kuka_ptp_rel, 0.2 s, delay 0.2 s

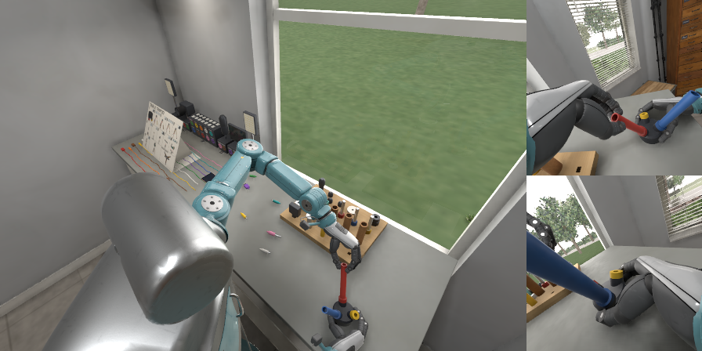R joints 55 15 -94 87 145 25 -14, 458 156 17, -3 93 -36, 100 4 0, 61, tips 15 8 124, 24 83 125, 6 84 125. L joints 80 84 -87 124 87 -25 25, 453 242 146, 1 -48 -88, -93 31 -18, 11, tips 15 -33 124, 24 -59 125, 6 -59 125. Torso joints 274. Base. Camera 286 -167 863, -11 75 -65, 99 9 -6

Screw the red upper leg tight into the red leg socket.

R: GRIP(45.8)
L: PTP_REL {A1 -4.09, A2 -1.93, A3 4.47, A4 -5.42, A5 18.92, A6 -5.86, A7 -28.46}
L: GRIP(0.0)
L: SET_thumb({thumb_x 1.1, thumb_y -4.3, thumb_z -1.3})
L: SET_index({index_x 0.1, index_y 2.0, index_z 0.0})
L: SET_middle({middle_x 0.0, middle_y 2.1, middle_z -0.1})
